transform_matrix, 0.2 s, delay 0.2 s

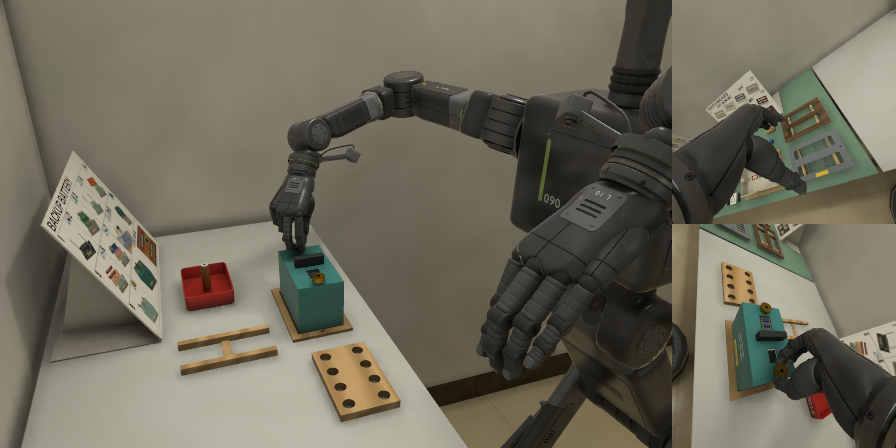R 398 -372 124, -1 0 -100, 69 72 0, 16, tips 14 31 124, 24 61 126, 6 62 125, -10 41 57, -22 41 51. L 418 281 340, 0 0 -100, -100 0 0, 96, tips 15 12 123, 21 -106 124, 4 -106 125, -13 -107 122, -28 -104 102. Base. Camera 751 561 627, -38 -82 -42, -91 42 0
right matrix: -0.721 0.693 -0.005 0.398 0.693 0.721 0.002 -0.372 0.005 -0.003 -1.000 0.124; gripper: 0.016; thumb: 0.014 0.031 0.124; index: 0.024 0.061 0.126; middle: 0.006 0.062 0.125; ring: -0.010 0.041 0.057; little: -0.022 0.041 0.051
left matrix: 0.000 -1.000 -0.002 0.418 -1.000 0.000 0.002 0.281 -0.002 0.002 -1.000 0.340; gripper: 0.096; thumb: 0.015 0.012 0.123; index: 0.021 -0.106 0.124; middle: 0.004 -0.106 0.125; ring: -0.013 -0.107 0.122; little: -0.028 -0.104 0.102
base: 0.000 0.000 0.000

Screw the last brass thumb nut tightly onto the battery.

right matrix: -0.177 0.984 -0.003 0.397 0.984 0.177 -0.001 -0.371 -0.001 -0.003 -1.000 0.124; gripper: 0.001; thumb: 0.018 0.046 0.120; index: 0.022 0.053 0.123; middle: 0.006 0.055 0.122; ring: -0.010 0.042 0.056; little: -0.022 0.042 0.051
left matrix: 0.000 -1.000 -0.001 0.418 -1.000 0.000 0.002 0.281 -0.002 0.001 -1.000 0.340
